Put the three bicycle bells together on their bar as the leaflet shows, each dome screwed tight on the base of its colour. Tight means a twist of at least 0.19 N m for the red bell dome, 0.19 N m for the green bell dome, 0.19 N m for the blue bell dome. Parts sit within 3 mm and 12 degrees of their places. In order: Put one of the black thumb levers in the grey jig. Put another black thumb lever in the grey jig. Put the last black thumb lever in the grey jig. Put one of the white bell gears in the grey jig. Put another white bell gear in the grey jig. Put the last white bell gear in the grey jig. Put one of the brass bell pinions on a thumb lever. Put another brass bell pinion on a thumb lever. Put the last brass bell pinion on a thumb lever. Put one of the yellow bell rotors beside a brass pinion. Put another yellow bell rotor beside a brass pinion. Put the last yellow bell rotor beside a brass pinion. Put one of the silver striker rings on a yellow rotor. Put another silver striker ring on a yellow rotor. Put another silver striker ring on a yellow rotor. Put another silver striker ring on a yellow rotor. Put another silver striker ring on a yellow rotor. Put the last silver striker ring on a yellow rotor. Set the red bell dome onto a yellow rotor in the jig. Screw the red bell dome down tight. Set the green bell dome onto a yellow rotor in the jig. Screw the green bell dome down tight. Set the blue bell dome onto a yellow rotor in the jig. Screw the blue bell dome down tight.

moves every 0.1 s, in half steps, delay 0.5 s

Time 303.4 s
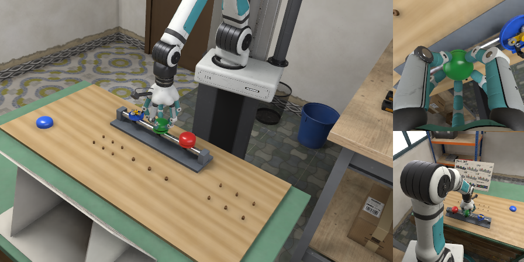C536 R488680505500600500545500589048t500468646i531490646m518526646r480526647l469490647e530545563

R500500503500430500500t500495500i505498500m503504500r497504500l495499500
R501500501500406500500t500494500i505498500m505505500r497505500l494499500
R501500501500396500500
R499498501500394500500t500498500m502502500r499502500l498500500
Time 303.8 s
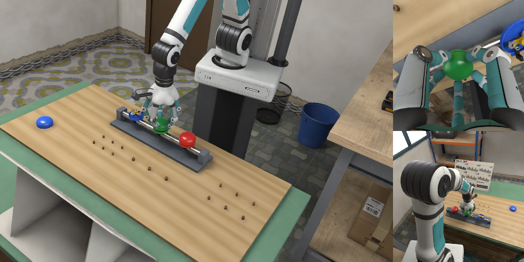C536 R488680505500600500534500594052t500466647i532490647m519527647r479528647l467489647e530545563

R499498501499394499500
R500498503499396499500r501500500l501501500
R500500503500396500500l501500500
R499498501500394500500
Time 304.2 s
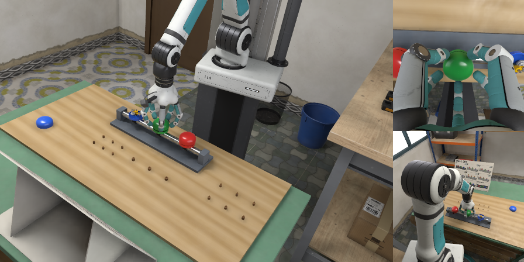C536 R488680505500600500473500596063t500461647i537488647m523532647r476532647l462487647e530545563

R500498500500394500500
R500498503500396500500
R500500503500396500500
R500500503499394499500
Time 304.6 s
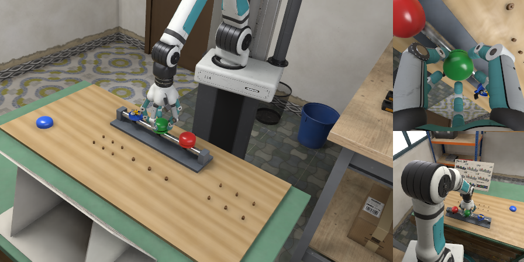C536 R488680505500600500413500549064t500460647i538488647m524532647r477532647l462488647e530545563

R499498501499394499500
R499498501500396500500
R499498501500396500500
R501500501500394500500
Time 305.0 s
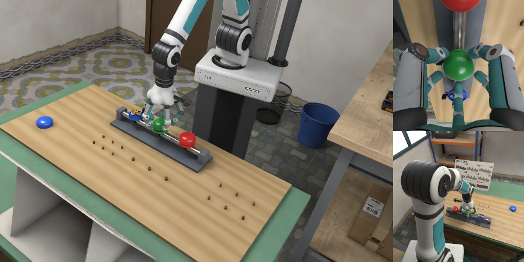C536 R488680505500600500403500474064t500460647i538488647m524532647r477532647l462488647e530545563

R501498501500394500500
R500498503500394500500
R499498501500396500500
R500500503500396500500
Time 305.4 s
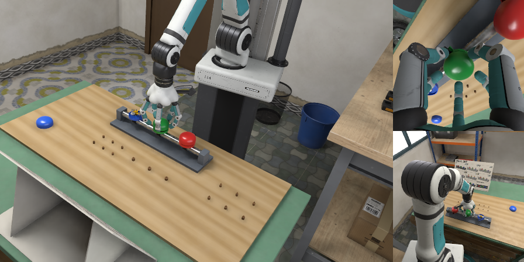C536 R488680505500600500450500414064t500460647i538488647m524532647r477532647l462488647e530545563

R501500501500394500500
R500498503500394500500
R499498501499396499500
R499498501499396499500
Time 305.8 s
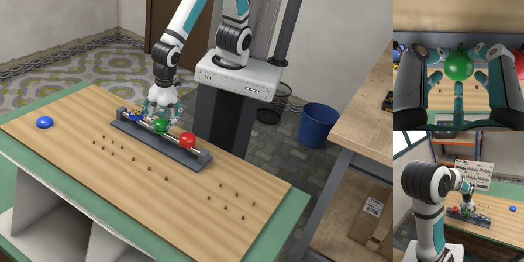C536 R488680505500600500525500403064t500460647i538488647m524532647r477532647l462488647e530545563

R500498503499394501500
R500498503499394501500
R501498501500396500500
R500500500500400500500
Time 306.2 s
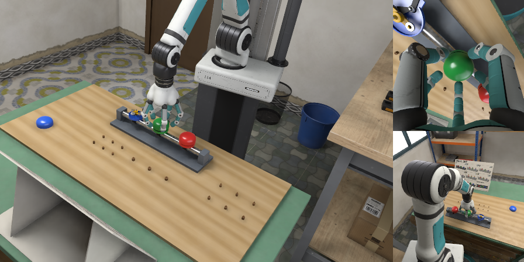C536 R488680505500600500586500449064t500460647i538488647m524532647r477532647l462488647e530545563

R499500501500416500500
R500498503500438500500
R500498503500468500500
hold
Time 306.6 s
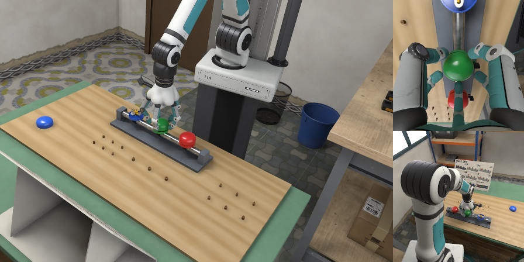C536 R488680505500600500597500524064t500460647i538488647m524532647r477532647l462488647e530545563

hold
R499498501499500499500
hold
R500498503500500500500
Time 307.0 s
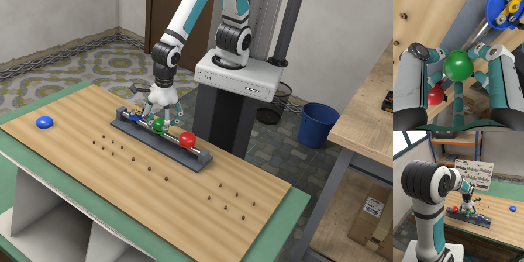C536 R488680505500600500576500565064t500460647i538488647m524532647r477532647l462488647e530545563

hold
hold
R500498500500504500500t500502500i498501500m499498500r501498500l502501500
R500498500500510500500t500506500i495502500m497496500r503495500l505502500
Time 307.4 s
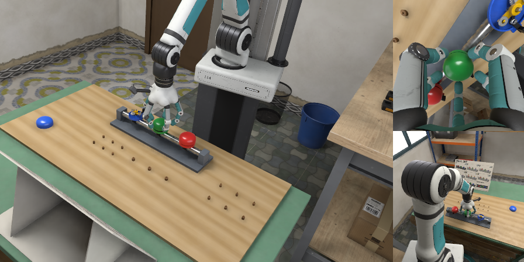C536 R488680505500600500575500566064t500460647i538488647m524532647r477532647l462488647e530545563

R500500503500516500500m497496500
R500500503500526500500t500505500i495502500m497496500r503495500l505502500
R500498503500546500500t500505500i495502500m497496500r501499500l505502500
R499498501500564500500t500502499i498500499m499499499r501498499l502500499
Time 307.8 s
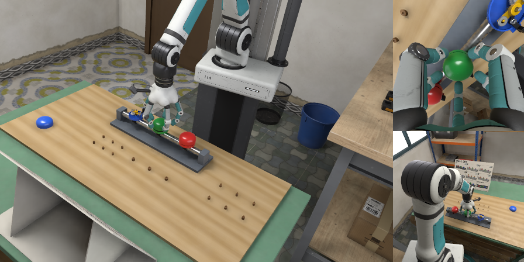C536 R488680505500600500576500565063t500460647i537488647m523532647r477532647l463488647e530545563

R499500501500582500500t500506497i492502497m495494497r505491496l508502497
R500500503500596500500t500511495i485505494m491488494r510485493l514504494
R500498503500604500500t500514494i482506492m489485492r511482491l518505492
R499498501500606500500t500513495m490486493r511483492
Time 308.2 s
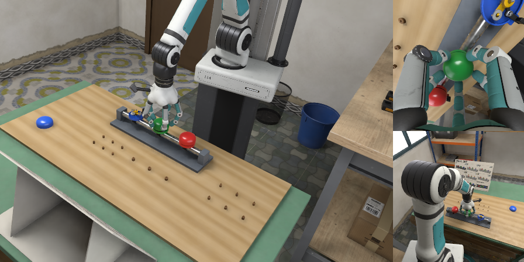C536 R488680505500600500588500547053t500466647i533490647m520528647r480529647l467490647e530545563

R499498501500606500500
R499498501500604500500
R499498501500604500500r510483492l516505493
R499498501500604500500
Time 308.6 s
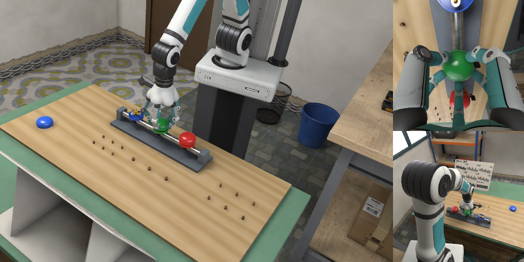C536 R488680505500600500598500482050t500467646i531490646m519526646r481528646l469490646e530545563

R499498501500606500500
R499498501500606500500
R499498501500604500500
R499498501500604500500
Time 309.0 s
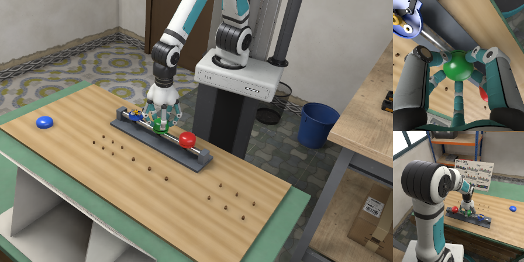C536 R488680505501600500557500418049t500468646i531490646m519526646r481528646l469490646e530545563

R499498501500604500500
R499498501500604500500
R499498501500606500500
R499498501500606500500
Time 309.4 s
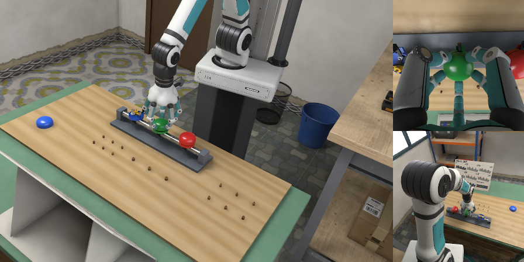C536 R488680505500600500484500401049t500468646i531490646m519526646r481527646l469490646e530545563

R499498501500604500500
R499498501500604500500
R499498501500604500500
R499498501500604500500
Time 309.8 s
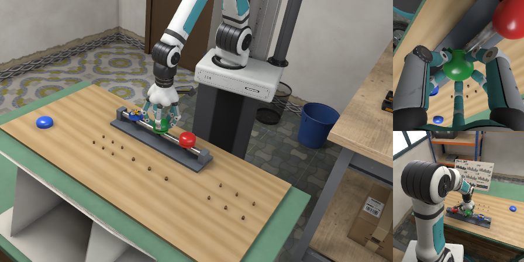C536 R488680505500600500419500441049t500467646i531490646m519526646r481527646l469490646e530545563

R500498503500606500500
R500498503500606500500
R500498503500604500500
R499496501500604500500
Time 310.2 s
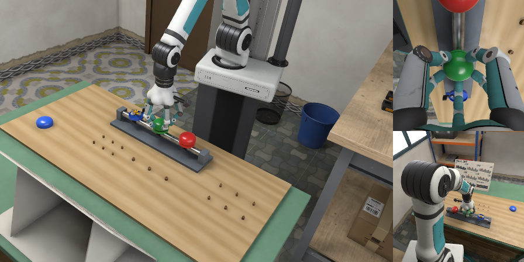C536 R488680505500600500401500514049t500467646i531490646m519526646r481527646l469490646e530545563

R499496501500606500500
R500498503500606500500i483505492m491488494r509483492l516507493
R500498503500604500500
R500496503500590500500
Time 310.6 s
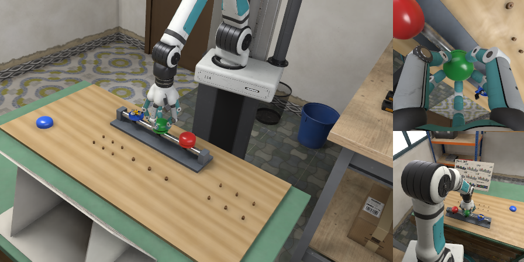C536 R488680505500600500439500580049t500467646i531490646m519526646r481527646l469490646e530545563

R500496503500570500500
R499498501500542500500
hold
hold
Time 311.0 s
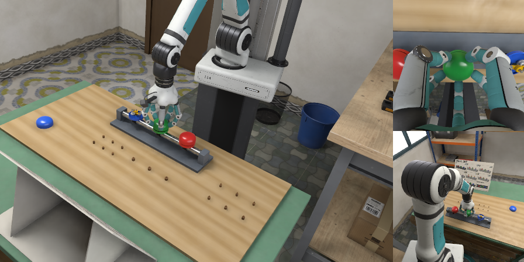C536 R488680505500600500513500599049t500467646i531490646m519526646r481527646l469490646e530545563

Rt500511496i484504494m492488495r509485494l515506494
R500496503500496500500t500505498i493502497m496495498r504493497l507503497
R500496503500492500500t500499500i500499500m501500500r500499500l500501500
R500498503500486500500r500501500l499500500
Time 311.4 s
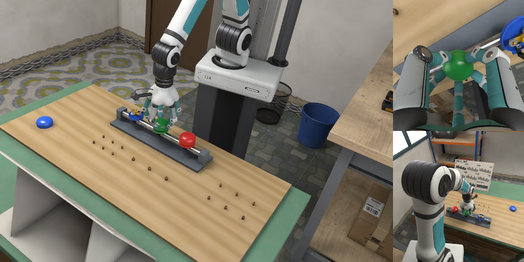C536 R488680505500600500545500589049t500467646i531490646m519526646r480527646l469490646e530545563

R500498503500472500500i501500500m501500500r500501500
R500498503500454500500t500499500m500501500l499500500
R500498503500430500500t500498500i502499500m501502500r499501500l499500500
R500500503499408499500t500496500i504498500m502503500r498503500l496499500
R500500500499398499500
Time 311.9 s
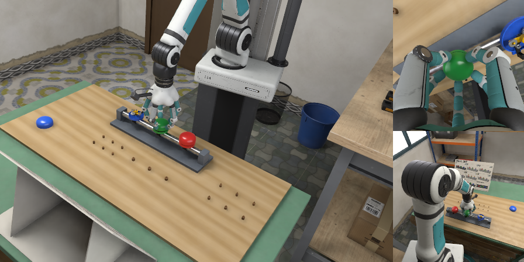C536 R488680505500600500541500591052t500466646i532490646m519527646r480528647l468489646e530545563

R499498501500394500500l498500500
R500498503499394501500t500499500m501502500r499501500l499500500
R500498503500394500500t500499500m501502500
R500498503500396500500i501500500m501501500
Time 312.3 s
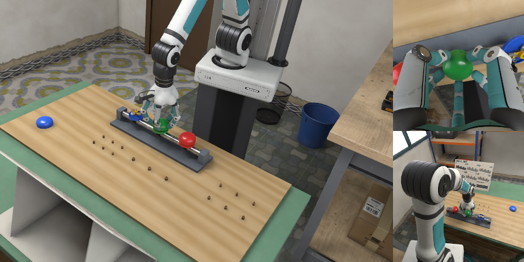C536 R488680505500600501501499600055t500464646i533490646m520528646r479529647l466489647e530545563

R500498500500396500500m501501500
R500500500499394499500l499500500
R499500501500394500500
R500498503500396500500
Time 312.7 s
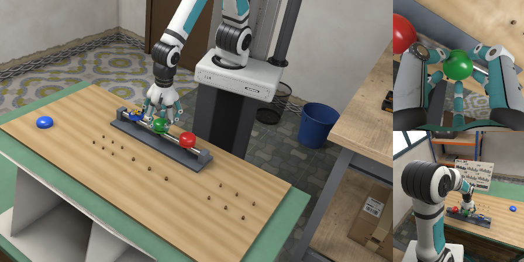C536 R488680505500600500431500572061t500461646i537488647m522531646r477531647l463488647e530545563

R500498503500396500500
R500498503500394500500
R499498501500394500500
R500498500500396500500
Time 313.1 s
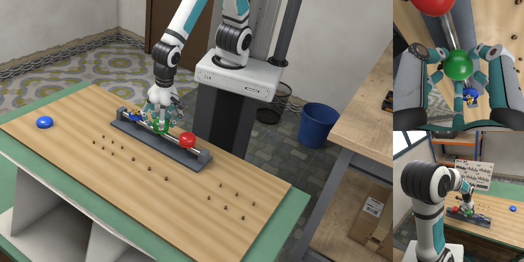C536 R488680505500600500400500502062t500461646i537488647m523532646r477532647l463488647e530545563

R500500503500396500500
R500500503500394500500
R500498503500394500500
R500498500500396500500
